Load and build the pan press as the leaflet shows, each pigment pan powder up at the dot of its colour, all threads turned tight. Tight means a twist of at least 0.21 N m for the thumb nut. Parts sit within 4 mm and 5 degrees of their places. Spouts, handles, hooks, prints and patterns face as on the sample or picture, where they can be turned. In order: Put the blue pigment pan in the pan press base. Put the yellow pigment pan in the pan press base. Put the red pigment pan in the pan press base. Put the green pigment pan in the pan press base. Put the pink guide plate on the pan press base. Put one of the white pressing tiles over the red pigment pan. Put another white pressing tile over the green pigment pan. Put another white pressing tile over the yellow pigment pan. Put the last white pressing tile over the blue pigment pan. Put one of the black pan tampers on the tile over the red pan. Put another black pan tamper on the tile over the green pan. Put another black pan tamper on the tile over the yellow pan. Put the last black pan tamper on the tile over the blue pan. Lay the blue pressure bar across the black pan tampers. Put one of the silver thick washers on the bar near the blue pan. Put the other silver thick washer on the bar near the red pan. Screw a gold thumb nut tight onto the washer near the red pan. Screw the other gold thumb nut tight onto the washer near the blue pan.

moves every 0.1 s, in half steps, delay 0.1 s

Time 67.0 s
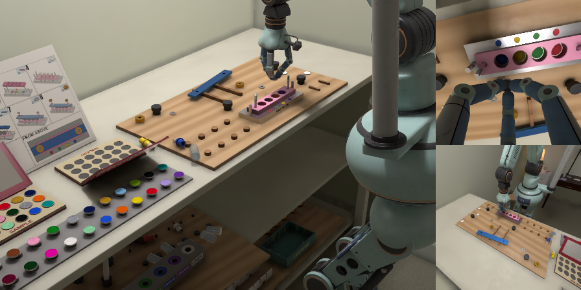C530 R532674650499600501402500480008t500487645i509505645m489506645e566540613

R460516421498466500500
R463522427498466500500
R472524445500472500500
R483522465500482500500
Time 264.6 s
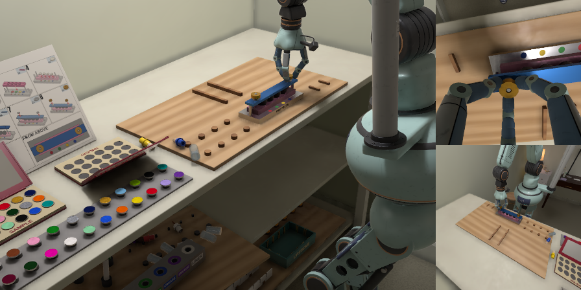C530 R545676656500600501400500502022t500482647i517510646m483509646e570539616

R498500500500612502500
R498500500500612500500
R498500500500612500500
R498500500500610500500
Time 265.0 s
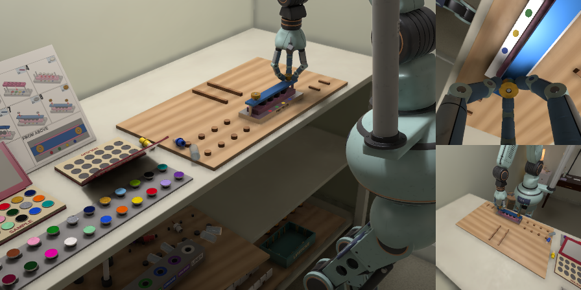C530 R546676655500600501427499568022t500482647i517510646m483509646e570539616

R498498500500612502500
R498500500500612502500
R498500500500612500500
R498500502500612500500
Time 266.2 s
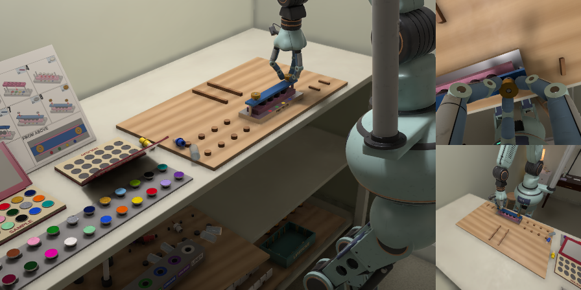C530 R545676655499600500599501490022t500482646i517510646m483509646e570540616

R500500500500606500500
R500500500500566500500
R500498500500522500500
Ri491492495m508494496
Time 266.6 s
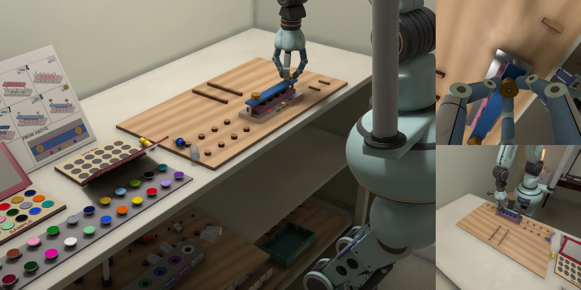C530 R545676655499600500569501428022t500482646i517510646m483509646e570540616

hold
R502500500t500507497i493494496m506496497
R502500500500496500500t500502499i497498499m502499499
R500500500500492500500t500499500i501501500m499501500
R500500500500480500500t500497500i503502500m497502500
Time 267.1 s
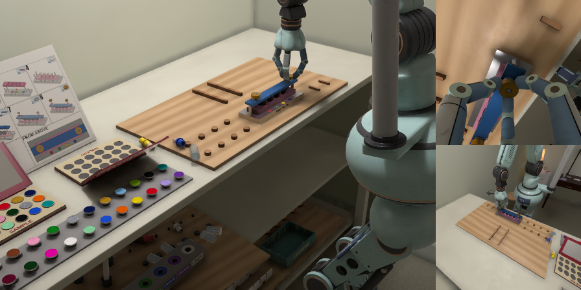C530 R545676655499600500571501429023t500481647i517510646m483509646e570540616

R500500500500464500500t500496500i504502500m497502500
R500500500500434500500
R500500500500408500500t500497500i501501500
R500500500500396500500
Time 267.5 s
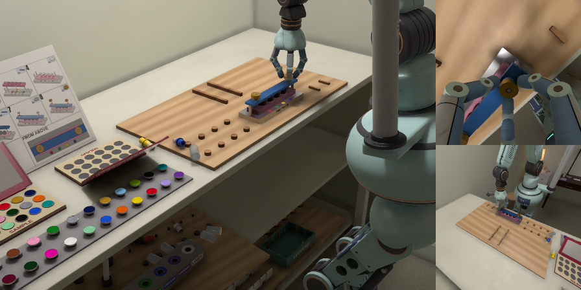C530 R545676655499600500592501460031t500477647i521512646m480511646e570540616

R500500500500394500500m499501501
R500500500502392500500
R500500500502392500500
R500500500500394500500
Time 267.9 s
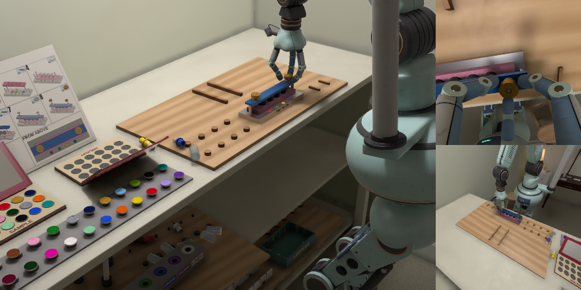C530 R545676655499600501593500538033t500476647i521512646m479512647e570539616

R500500500500394500500
R500500500500392500500
R500500500500392498500
R500500500500394498500
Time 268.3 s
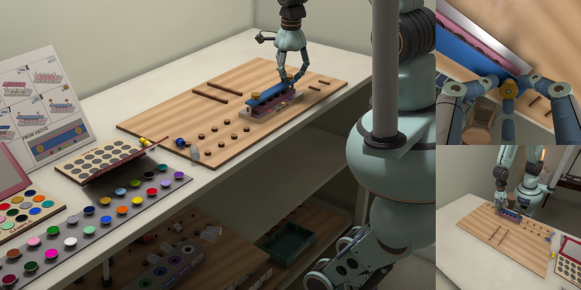C530 R545676655499600501538500592033t500476647i521512646m479512647e570539616

R500500500500392500500
R500500500500394500500
R500500500500392500500
R500500500500392500500
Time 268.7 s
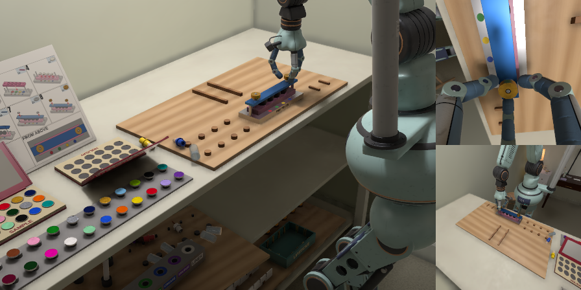C530 R545676655499600501460499592033t500476647i521512646m479512647e570539616

R500500500500392500500
R500500500500394498500
R500500500500394498500
R500500500500392500500
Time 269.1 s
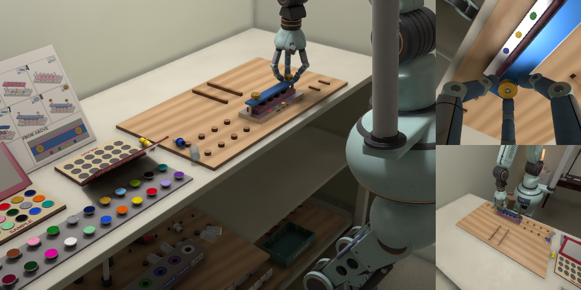C530 R545676655499600501407499535033t500476647i521512646m479512647e570539616

R500500500500392500500
R502500500500392500500
R500500500500394500500
R500500500500394498500
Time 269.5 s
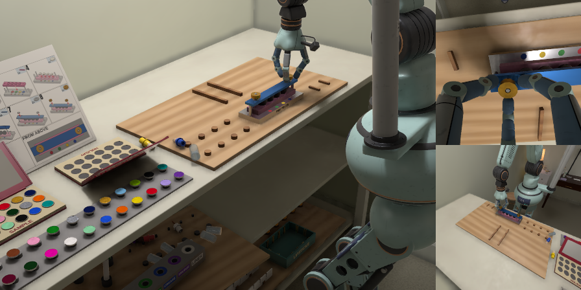C530 R545676655499600501406499467033t500476647i521512646m479512647e570539616

R500500500500394498500
R500500500500392500500
R500500500500392500500
R500500500500392500500
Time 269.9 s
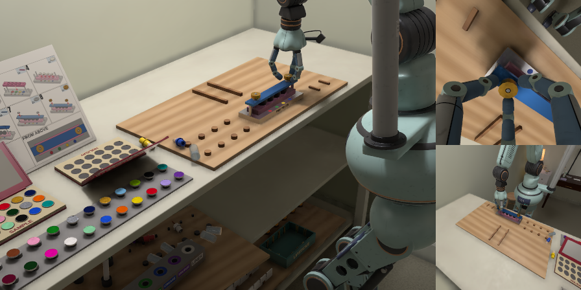C530 R545676655499600500468500405033t500476647i521512646m479512647e570540616

R500500500500400500500
R500500500500436500500
hold
hold
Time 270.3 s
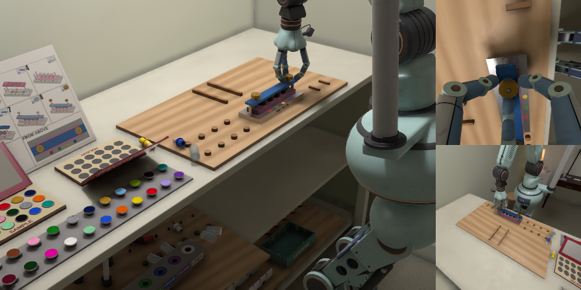C530 R545676655500600500524500403033t500476647i521512646m479512647e570540616

hold
R500500500500494500500t500505500i492495500m505497500
R500500500500490500500
R500500500500492500500t500505500i496498500m505497500
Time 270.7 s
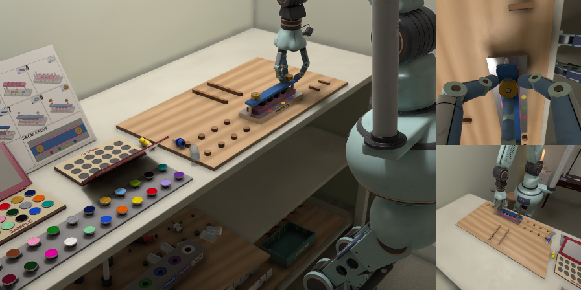C530 R545676655500600500527500404028t500478647i518511647m480511647e570539616

R500500502500504500500t500501500i501500500m505497500
R500500502500546500500t500502499i496497498m503499499
R500500500500588500500t500505498i491494496m507496497
R500500500500608500500t500507497i488493495m508494495
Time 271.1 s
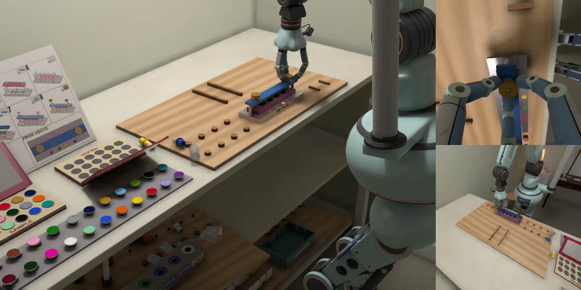C530 R545676655500600500507500400024t500480647i518510647m484511647e570539616

R500500502500612500500t500508497i488494495m509492495
R500500502500610500500t500509496i487494494m509492494
R500500502500612500500m509491494
R500500500500612500500
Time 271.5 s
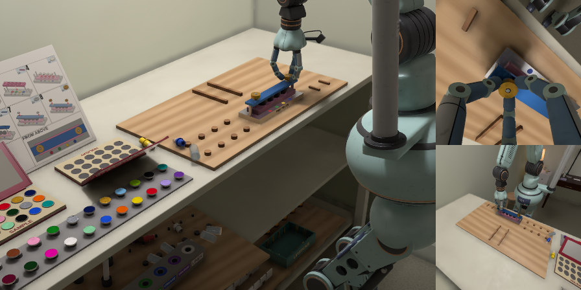C530 R545676655500600500431500427022t500481646i516509647m485511647e570540616

R500500500500612500500
R500500500500612500500
R500500502500612500500
R500500500500612500500
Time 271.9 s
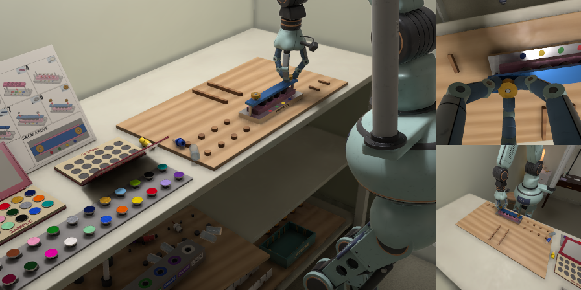C530 R545676655500600500400500491022t500481646i516509647m484510646e570540616

R500500500500612500500
R500500500500612500500
R500500500500612500500
R500500500500612500500
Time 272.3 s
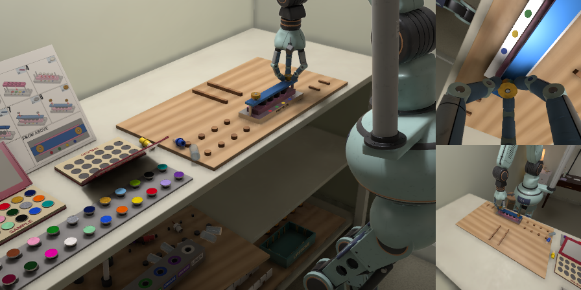C530 R545676655500600500434500575021t500481646i516509647m484510646e570540616

R502500500500612500500
R502500500500612500500
R500500498500610500500i488494494m510491494
R500500498500612500500
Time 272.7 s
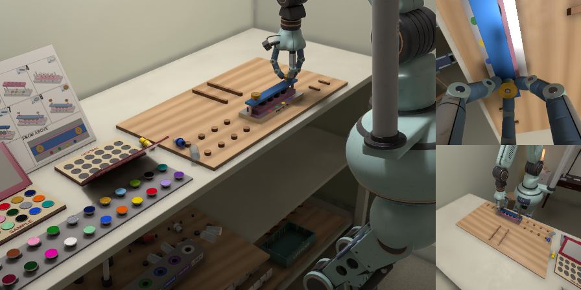C530 R545676656500600500501500600021t500481646i516509647m484510646e570540616

R500500498500612500500
R500500498500612500500
R500500498500612500500
R500500498500612500500
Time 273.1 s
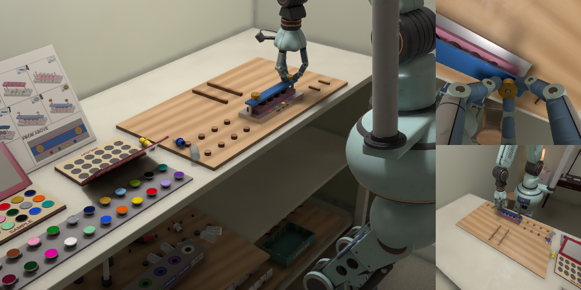C530 R545677656499600500581500559021t500481646i515510647m484510646e570540616

R498500500500612500500
R498500500500612500500m509490494
R498500500500612500500
R498500500500610500500
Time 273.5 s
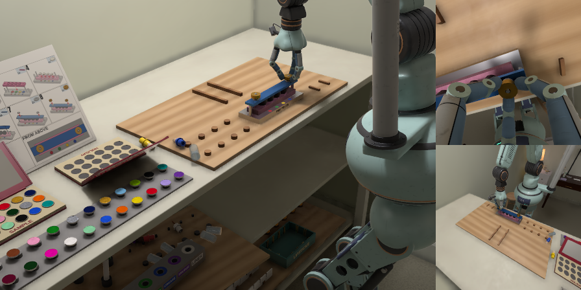C530 R546677655499600500598501480021t500481646i515510647m484510646e570540616

R498500500500604500500
R498500500500568500500
hold
hold
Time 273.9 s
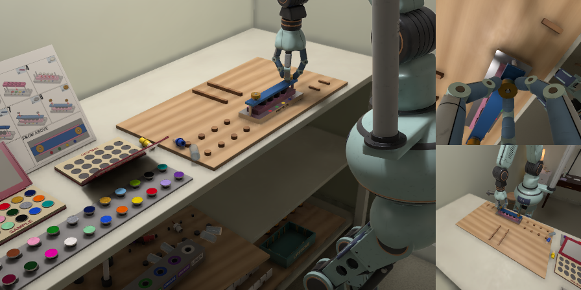C530 R546677655499600500569501428021t500481646i515510647m483509646e570540616

hold
R498500500500496500500t500504498i494496497m505495497
R498500500500490500500t500499500i499500500m501500500
R498500500500478500500t500498500i502501500m498501500
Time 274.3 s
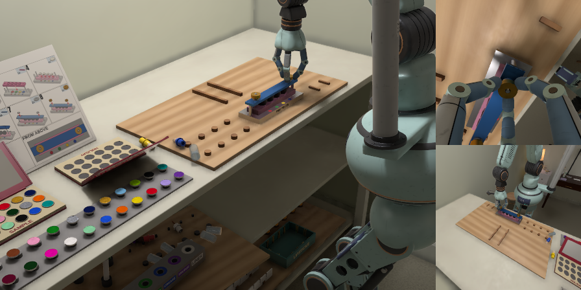C530 R546677655500600500571500430023t500480646i516510647m483509647e570540616

R498500500500462500500t500496500i503502500m496502500
R498500500500434500500i503501500
R498500502500406500500
R500500502500394500500i503501500
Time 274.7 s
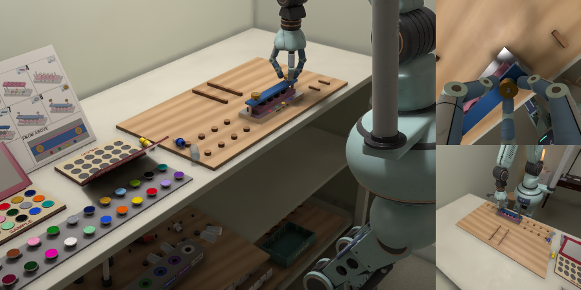C530 R545677655500600500595500469030t500476646i519512647m480511647e570540616

R500500500500392500500m499501500
R500500500500394500500i502500499
R500500500500392500500t500499500
R500500500500392500500
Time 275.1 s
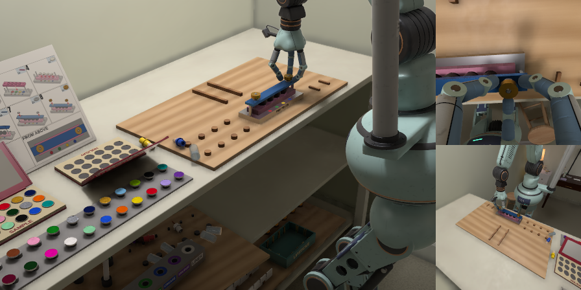C530 R545677655500600500593500537032t500476646i521513647m479512647e570540616

R500500500500392500500
R500500500500392500500
R500500500500394500500
R500500500500394500500
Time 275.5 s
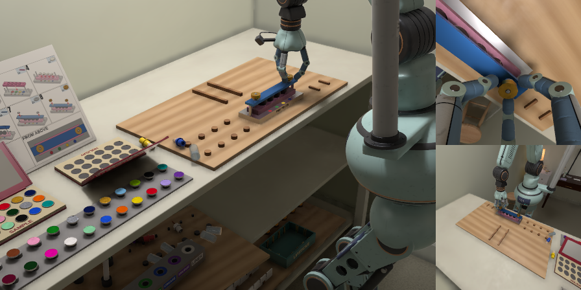C530 R545677655500600501528499596033t500475646i521512646m479512647e570540616

R500500500498394500500
R500500500498392500500
R500500500500392500500
R500500500500392500500
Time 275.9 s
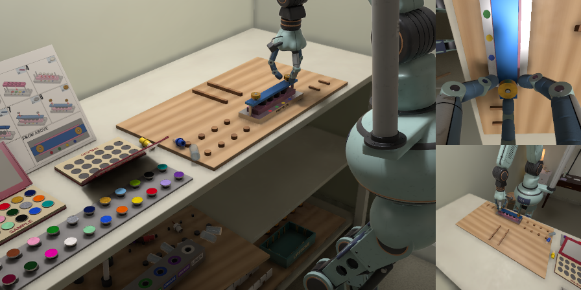C530 R545677655499600500459500591033t500475646i521512646m479512647e570540616

R500500500500394500500
R500500500500394500500
R500500500500394500500
R500500500500394500500
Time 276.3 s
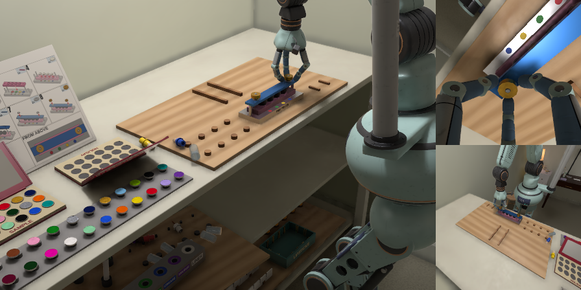C530 R545677655499600500403499526033t500475646i521512646m479512647e570540616

R500500500500392500500
R500500500500394500500
R500500500500394500500
R500500500502394500500
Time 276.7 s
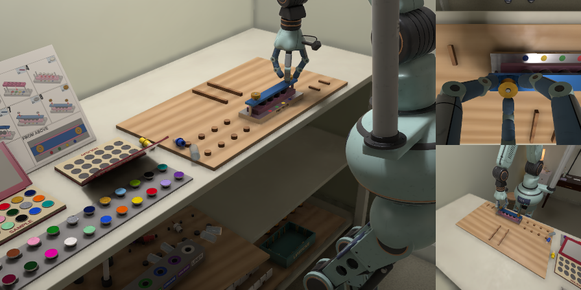C530 R545677655499600500414499449033t500475646i521512646m479512647e570540616

R500500500502392500500
R500500500500392500500
R500500500500392498500
R500500500500394500500
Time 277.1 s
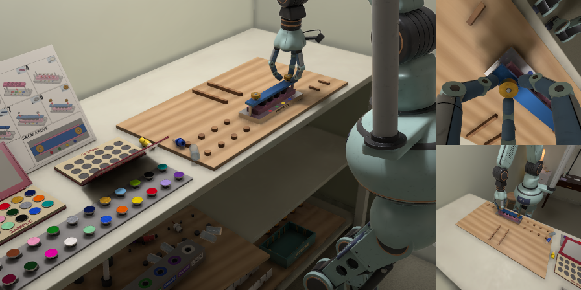C530 R545677655500600500478500403033t500475646i521512646m479512647e570540616

R500500500500400500500
R502500500500436500500
hold
hold
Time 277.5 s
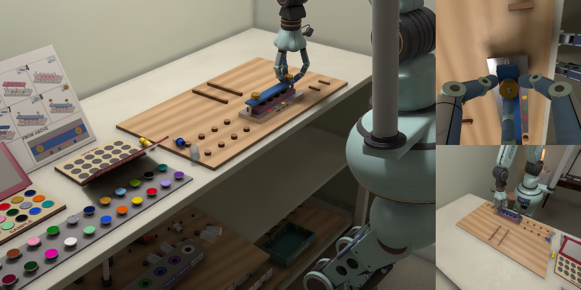C530 R545677655499600500525500403033t500475646i521512646m479512647e570540616

hold
R500500500500494500500t500510500i492495500m504498500
R498500500500488500500
Rt500505500i496498500m504498500
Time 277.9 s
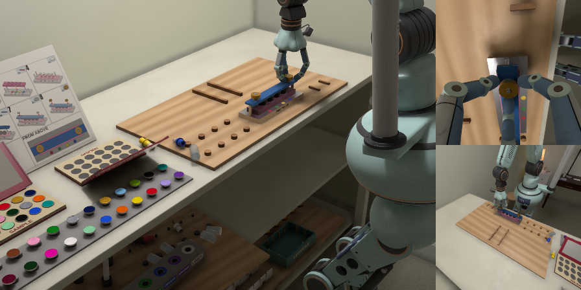C530 R545677655499600500528500404027t500479647i518511647m480511647e570540616

R500500498500506500500t500499500i501500500m504497500
R500500498500546500500m504497500
R500500498500588500500t500504499i496498499m502499499
R500500500500608500500t500509497i491496496m505497497
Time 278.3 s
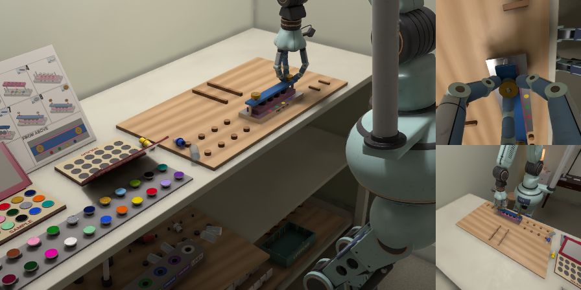C530 R545676655499600500497500400025t500479647i519510647m484510647e570540616

R500500502500612500500t500512495i487494494m508494495
R500500500500610500500i487493494m509492495
R500500500500610500500
R500500500500612500500
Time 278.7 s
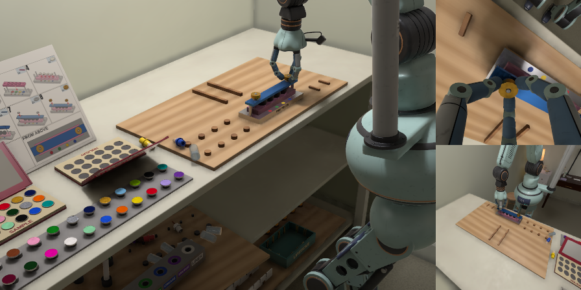C530 R545677655500600501424500434022t500482647i516510646m484511646e570540616

R500500500500612500500i489493495
R500500500500610500500
R500500500500612500500
R500500500500614500500
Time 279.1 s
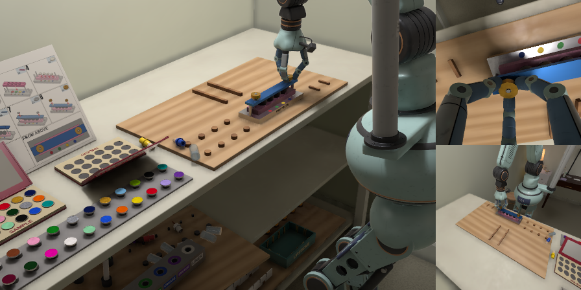C530 R545677655500600501401500512022t500482647i516510647m484511646e570540616

R500500500500612502500m508491495
R500500500500612502500
R500500500500612500500
R500500500500612500500
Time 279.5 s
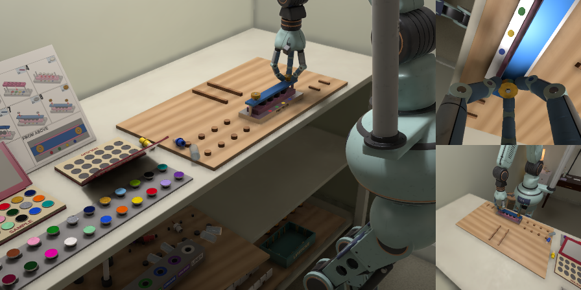C530 R545677655499600500442499582022t500481647i516510647m484510646e570540616

R500500500500612500500
R500500500500612500500
R500500500500612500500
R500500500500614500500
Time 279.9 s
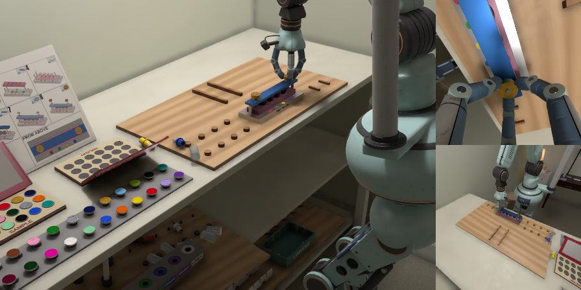C530 R545677655500600500511500599021t500481647i516510647m484510646e570540616

R500500500500612500500
R500500500500612500500i490492495m508491495
R500500500500612500500
R500500500500612500500
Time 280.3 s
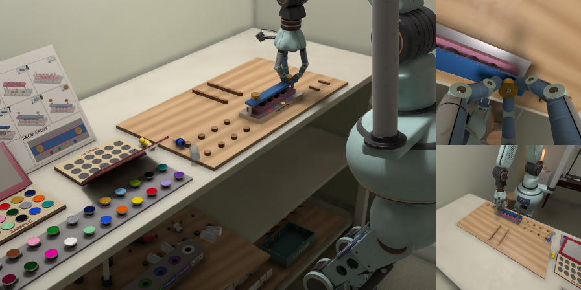C530 R545677655500600500581500559022t500481647i516510647m484510646e570540616

R498500500502612500500
R498500500502612500500
R498500500500612500500
R498500500500612500500
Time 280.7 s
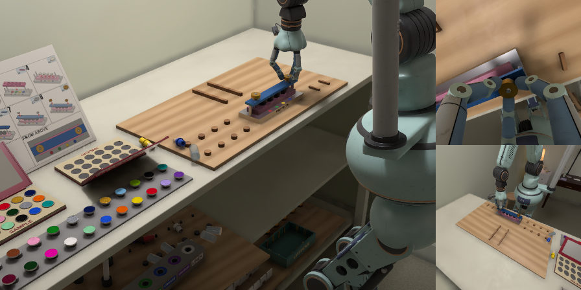C530 R545677655500600500595501469022t500482647i516510647m484510646e570540616

R498500500500604500500
R498500500500566500500
R500500500500524500500
hold
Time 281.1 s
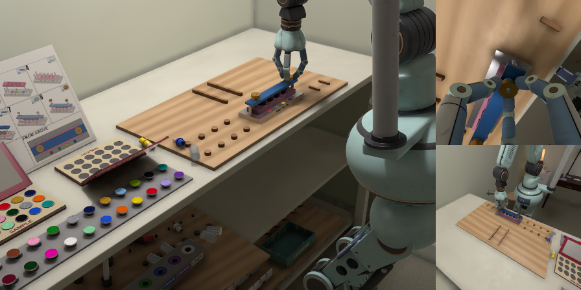C530 R545677655500600500568500427022t500481647i516510647m484510646e570540616

Rt500509497i492493496m506491496
R498500500500498500500t500505498i495496498m503494498
R498500500500496500500t500502499i498499499m501498499
R498500500500490500500t500499500i501501500m499501500
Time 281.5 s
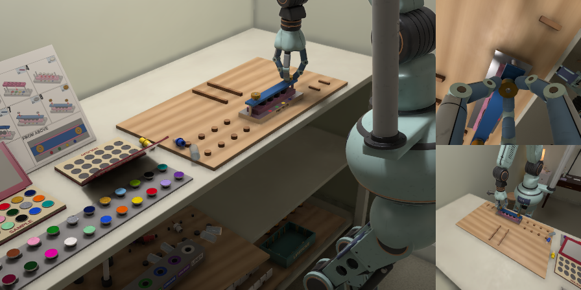C530 R545677655500600500569501428023t500481647i517510647m484510646e570540616

R500500500500478500500t500497500i502501500m497502500
R500500500500464500500t500495500i504502500m496502500
R500500500500440500500t500495499i504501499m495502500
R500500500500416500500t500497499m497501500
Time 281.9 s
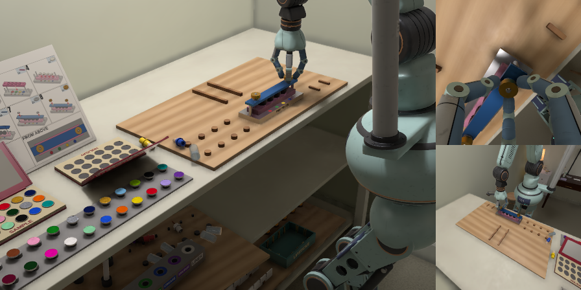C530 R545677655500600501587501451031t500476647i520512647m480512646e570540616

R500500500500406500500
R500502500500404500500
R500502500500404500500
R500500500500404500500
